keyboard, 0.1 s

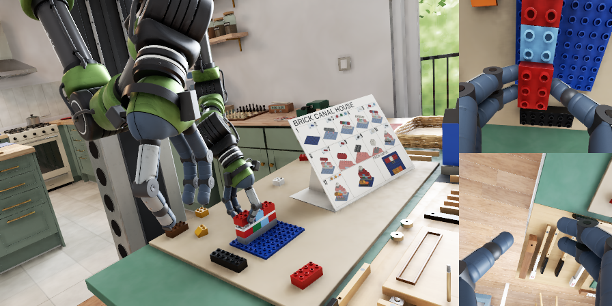R -85 151 375, 0 100 0, 41 0 91, 45, tips 0 -32 145, 12 30 146, -12 31 146. L -26 379 790, -2 100 3, 68 4 -73, 25, tips 0 21 144, 12 -22 146, -12 -22 146. Base. Camera 467, -4 25 97, 99 17 0

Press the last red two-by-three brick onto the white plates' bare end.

L> d1 f1 w1 x15
